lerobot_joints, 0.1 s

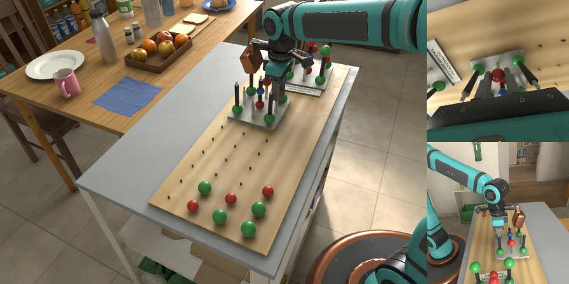R joints 31 -2 111 0 71 -31, 538 -285 98, 0 0 -100, 0 100 0, 28. Camera 288 502 689, 39 -61 -69, -88 -47 -7
{"j1.pos": 30.8, "j2.pos": -2.4, "j3.pos": 111.0, "j4.pos": 0.1, "j5.pos": 71.5, "j6.pos": -30.7, "grip.pos": 26}

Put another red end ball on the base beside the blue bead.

{"j1.pos": 30.8, "j2.pos": -2.6, "j3.pos": 111.2, "j4.pos": -0.2, "j5.pos": 71.1, "j6.pos": -30.6, "grip.pos": 39}
